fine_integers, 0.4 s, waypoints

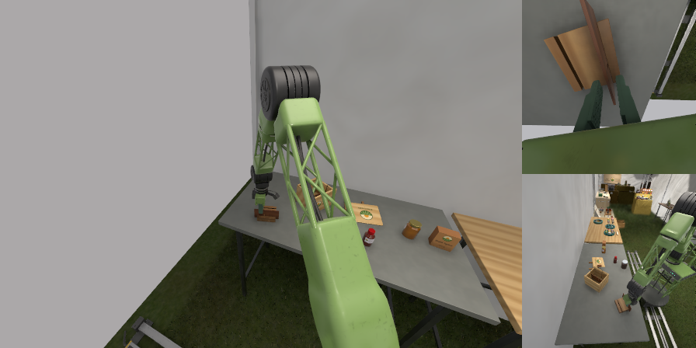R 775 239 56, 0 0 -100, -100 6 0, 24. Base. Camera 29 199 775, 84 5 -54, 5 -100 0
77518,23933,5565,-21480,22907,70,2360,0,0,0

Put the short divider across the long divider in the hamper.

77501,23965,4394,-21489,22910,73,2360,3,-17,0
